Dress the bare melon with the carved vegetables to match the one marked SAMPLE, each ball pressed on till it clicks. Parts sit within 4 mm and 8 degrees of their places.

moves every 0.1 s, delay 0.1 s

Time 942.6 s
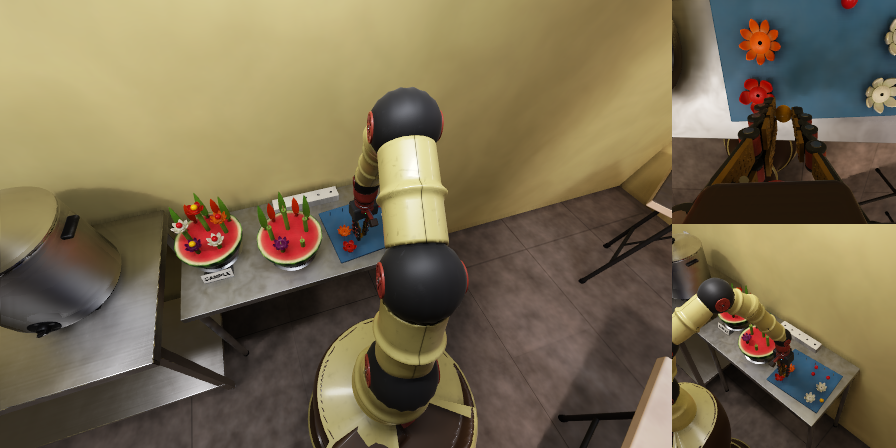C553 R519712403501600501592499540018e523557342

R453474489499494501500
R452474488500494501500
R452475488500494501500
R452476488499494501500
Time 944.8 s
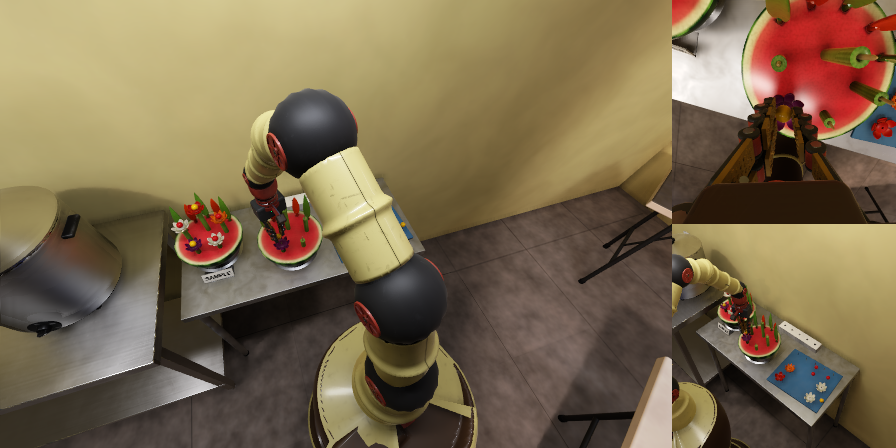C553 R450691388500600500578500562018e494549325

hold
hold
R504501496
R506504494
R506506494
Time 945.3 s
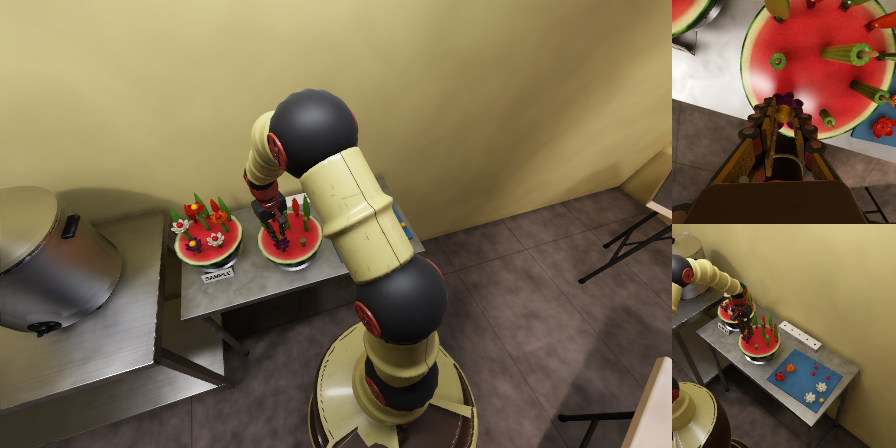C553 R451693386500600500578500562018e494549325

R504507497
R502508499
R501508500
R501507500
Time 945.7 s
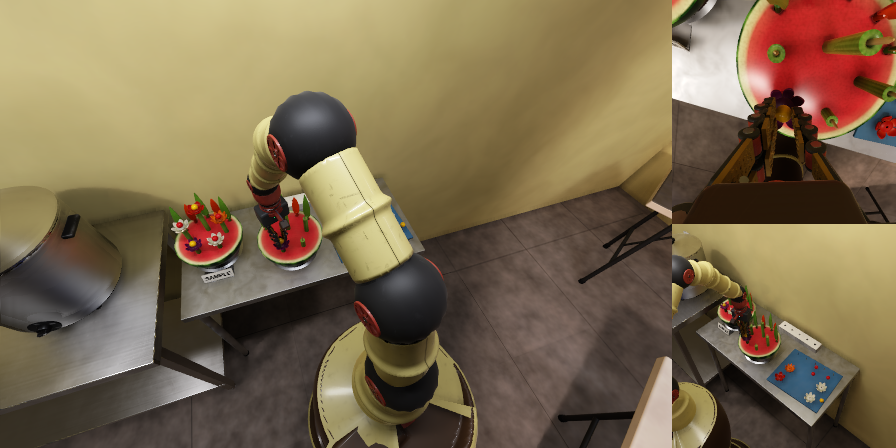C553 R452697386500600500578500562018e493551326

R501507499
R501507499
R501509499
R501510500
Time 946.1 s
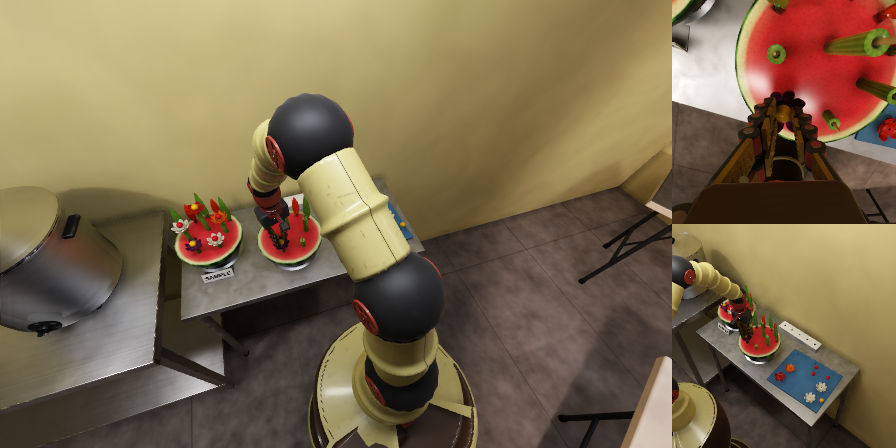C553 R451698387500600501578500562018e492552328

hold
hold
R502505500
R502502500
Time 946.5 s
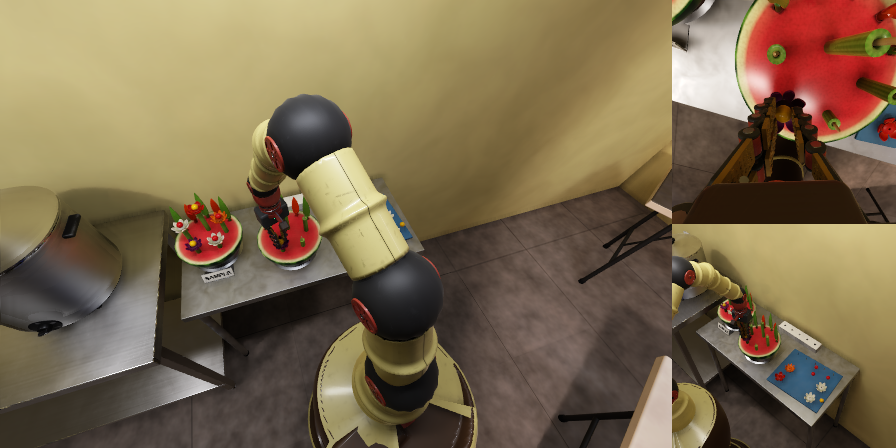C553 R451698387500600500578500562018e492552329

R502499499
R501497499
R501496500
hold
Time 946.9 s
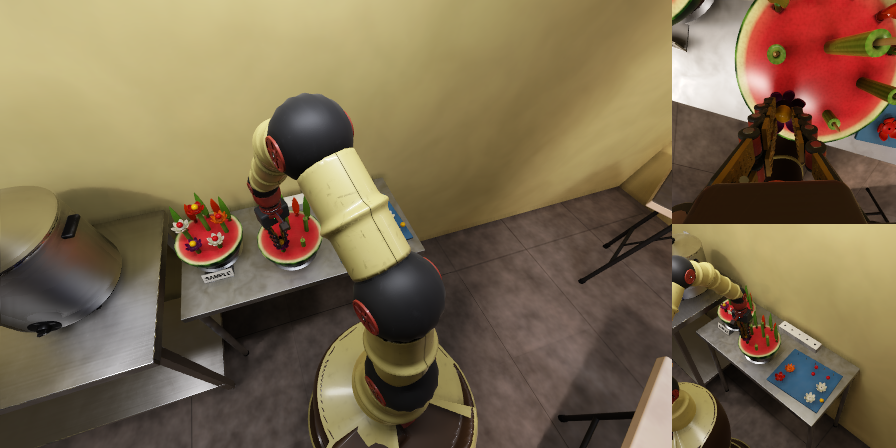C553 R452698386501600500578499562018e493552327

hold
R501496500500500501510
hold
hold
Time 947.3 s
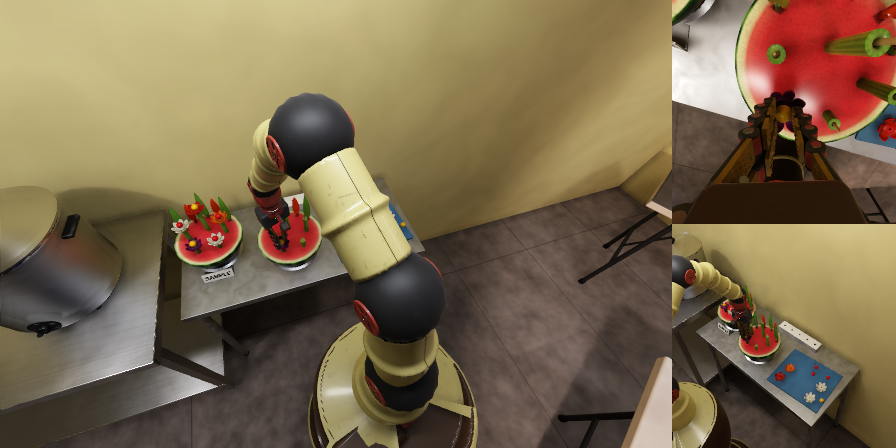C553 R452698386500600500578500562018e493551327

hold
hold
R502498499
hold
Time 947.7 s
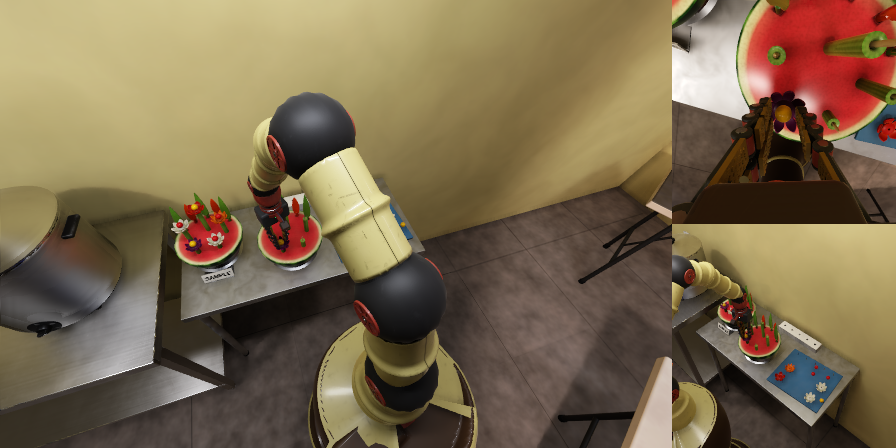C553 R451697386500600500578500562028e493551327

hold
hold
hold
R501496499
R502494499
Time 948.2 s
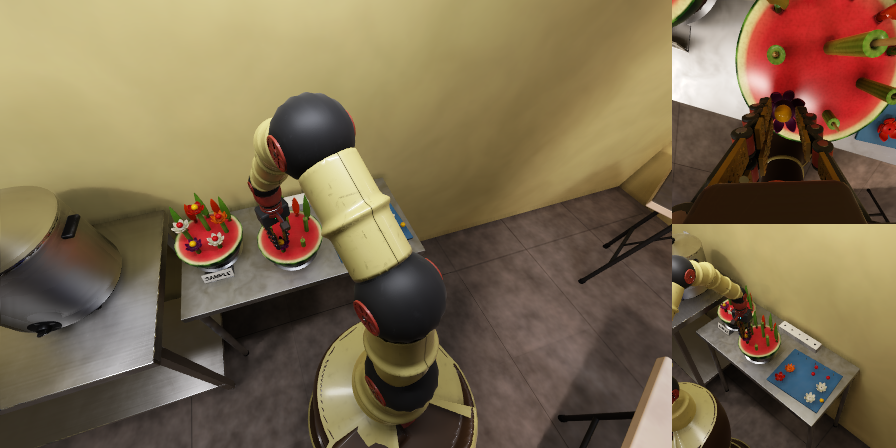C553 R452697386500600500578500562028e493551327

R503490500
R507487501500500500540
R522487506500503500540
R539491511500507500540
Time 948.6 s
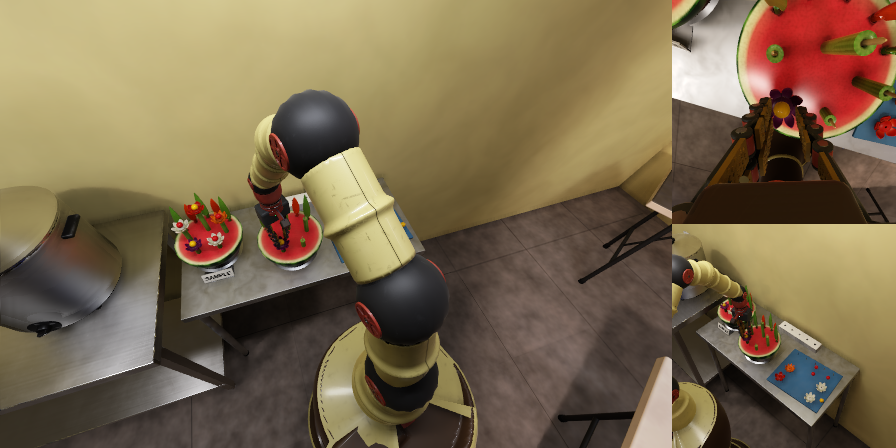C553 R456692387500600500579500561028e497548325

R550497514500511500540
R554502515500513500540
R554505516500514499537
R554507516500514499500
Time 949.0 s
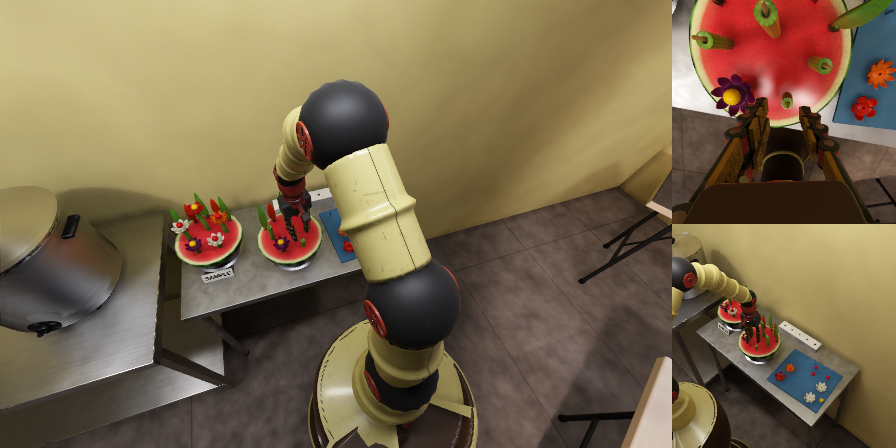C553 R477693394499600500589501546049e506547328

R553509515500514499500
R553510515500514499500
R553510515500514499500
R553511515501514499500
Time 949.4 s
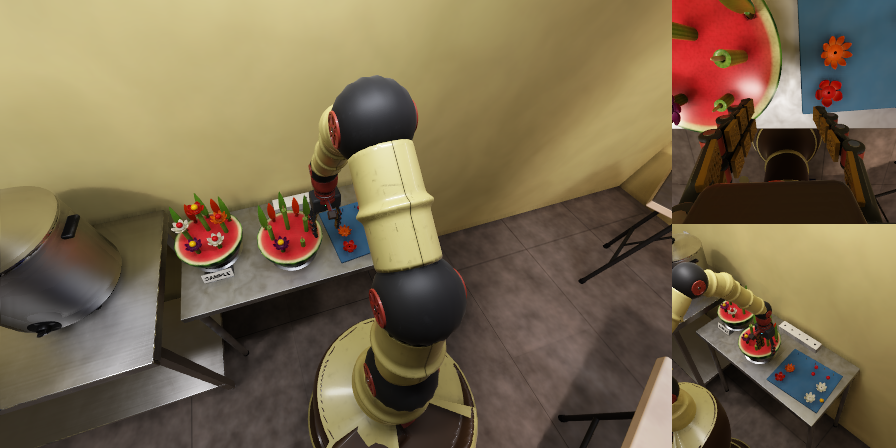C553 R499698400499600499596501526070e516549333

R553513515501514499500
R552514514500514499500
R552514514500514499500
R551515515501514499500
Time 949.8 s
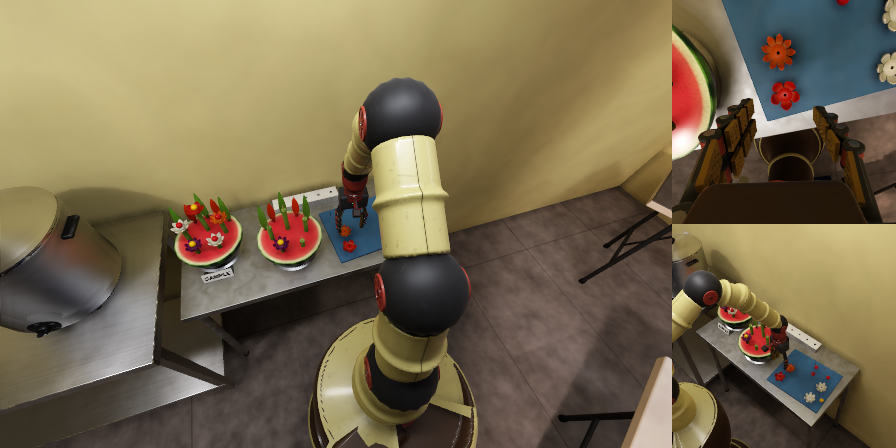C553 R518703406499600499600501508070e526554340

R551516514501514499500
R550517514501514498500
R550519514501515498500
R549521514501514499500
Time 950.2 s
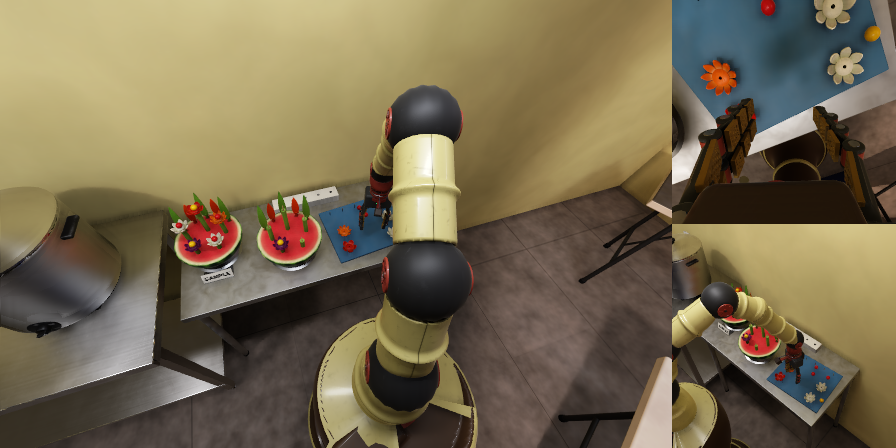C553 R540711412499600500599501487070e536561348

R547523513500512499500
R542524512500511499500
R529522508
R516517504501502499500
